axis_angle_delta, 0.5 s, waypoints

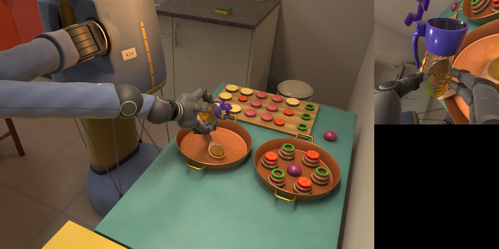R 616 -122 109, 6 89 -46, 35 -45 -82, 51, tips 0 -36 176, 15 37 178, -15 37 178. Base. Camera 1136 -895 729, -51 63 -59, 78 62 0

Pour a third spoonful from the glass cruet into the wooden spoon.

position: 7.4 7.8 0.9; rotation: -0.74 -0.47 -0.47 19.4; gripper: 3.6; thumb: 0.0 2.2 -0.6; index: 0.0 -1.9 -0.4; middle: 0.0 -2.0 -0.4
base: 0.0 0.0 0.0
